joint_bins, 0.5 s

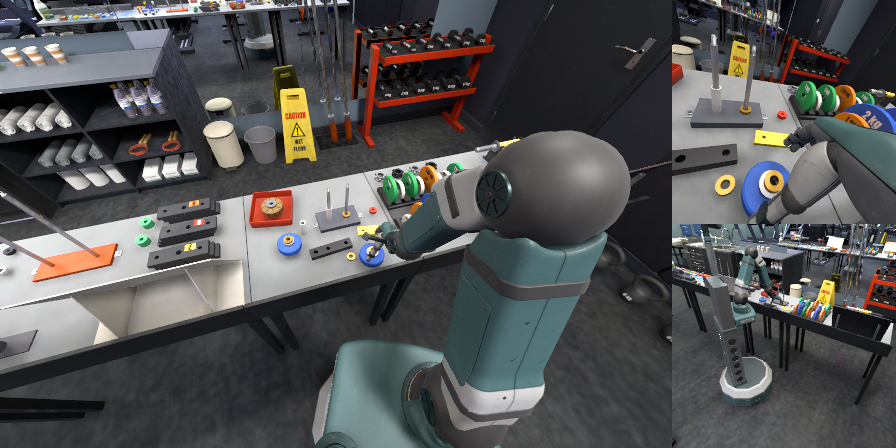R joints -16 18 142 -18 34, 457 148 873, 0 35 -94, 98 -18 -7, 96, tips 15 -10 124, 21 104 125, 4 104 126. Torso joints 599. Base. Head 11 53. Camera 13 187 1543, 60 12 -79, 19 -98 0

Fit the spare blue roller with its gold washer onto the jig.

128 154 125 105 128 255 128 128 128 128 128 128 128 128 128 128 128 128 128 128 128
